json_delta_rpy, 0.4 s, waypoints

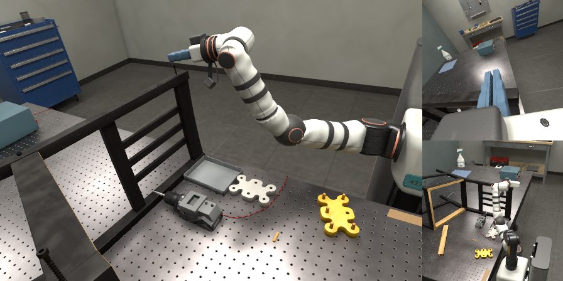R 258 -703 382, 8 -97 -21, -100 -7 -4, 3. Camera 876 -182 627, -68 -47 -56, -51 86 -10

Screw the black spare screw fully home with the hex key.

{"arm": {"position": {"x": -3.8, "y": -3.0, "z": 3.6}, "rotation": {"roll": -3.5, "pitch": -5.2, "yaw": 36.1}, "grip": 0.00}}
